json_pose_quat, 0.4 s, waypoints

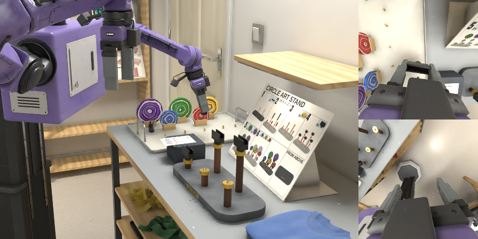R 335 -255 430, 0 0 -100, 0 -100 0, 94. L 391 519 153, 26 10 -96, 36 -93 0, 55. Base. Camera 707 -1243 665, -22 93 -30, 97 23 0
{"right": {"position": [0.335, -0.255, 0.430], "rotation": [0.000, 1.000, 0.000, 0.000], "gripper": 0.094}, "left": {"position": [0.391, 0.519, 0.153], "rotation": [0.027, -0.973, -0.182, -0.138], "gripper": 0.055}, "base": [0.000, 0.000, 0.000]}

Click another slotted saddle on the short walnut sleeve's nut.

{"right": {"position": [0.336, -0.255, 0.429]}, "left": {"position": [0.393, 0.354, 0.157], "rotation": [0.031, -0.964, -0.226, -0.137], "gripper": 0.045}}
